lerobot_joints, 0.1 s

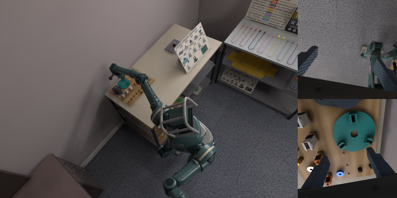R joints 31 120 -73 47 -56 83 -85, 34 -808 129, -16 -7 -98, 27 -96 2, 72. L joints 104 -7 62 101 69 115 78, 314 475 239, 0 0 -100, 0 -100 0, 110. Torso joints 236. Base. Camera 378 333 1548, -23 -47 -85, -75 64 -15
{"right_j1.pos": 31.2, "right_j2.pos": 120.2, "right_j3.pos": -72.6, "right_j4.pos": 47.5, "right_j5.pos": -56.3, "right_j6.pos": 83.0, "right_j7.pos": -85.0, "right_grip.pos": 66, "left_j1.pos": 103.5, "left_j2.pos": -7.2, "left_j3.pos": 62.3, "left_j4.pos": 100.7, "left_j5.pos": 69.5, "left_j6.pos": 115.2, "left_j7.pos": 78.4, "left_grip.pos": 100, "t1.pos": 236.3, "forward.pos": 0.0, "left.pos": 0.0, "turn_left.pos": 0.0}

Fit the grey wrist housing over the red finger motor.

{"right_j1.pos": 24.5, "right_j2.pos": 112.5, "right_j3.pos": -60.7, "right_j4.pos": 37.8, "right_j5.pos": -54.9, "right_j6.pos": 87.2, "right_j7.pos": -83.1, "right_grip.pos": 66, "left_j1.pos": 103.5, "left_j2.pos": -7.2, "left_j3.pos": 62.3, "left_j4.pos": 100.8, "left_j5.pos": 69.5, "left_j6.pos": 115.2, "left_j7.pos": 78.4, "left_grip.pos": 100, "t1.pos": 236.3, "forward.pos": -0.1, "left.pos": 0.0, "turn_left.pos": 0.0}
